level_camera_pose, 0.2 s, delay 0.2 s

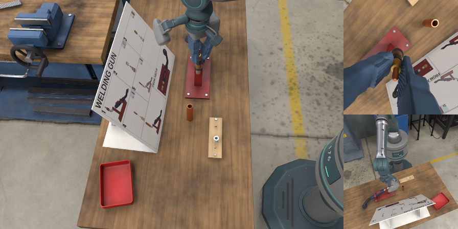R 37 722 609, 0 100 -1, -91 -1 -42, 14. Base. Camera 928, -5 87 49, 100 6 0
R509680402500600499409499458014 B500500500

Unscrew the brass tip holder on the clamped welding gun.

R510681401500600499468499405000
